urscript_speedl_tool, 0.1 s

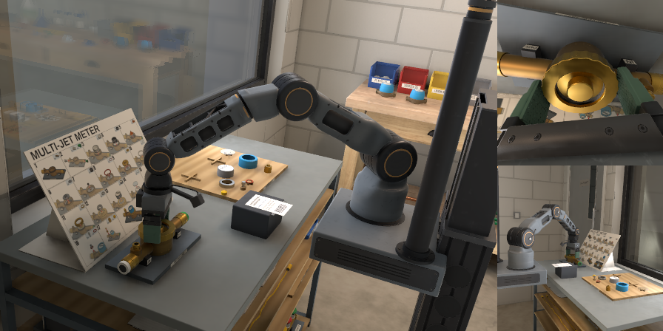R -165 620 1044, 0 100 0, -5 0 -100, 90. Base. Camera 694, 4 38 92, 100 -10 0

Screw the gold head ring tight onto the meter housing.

speedl(in_tool([0.002, 0.003, 0.001, 0.01, 0.00, 0.47]), a=5)
rq_move(28)
set_base([0.000, 0.000, 0.00])
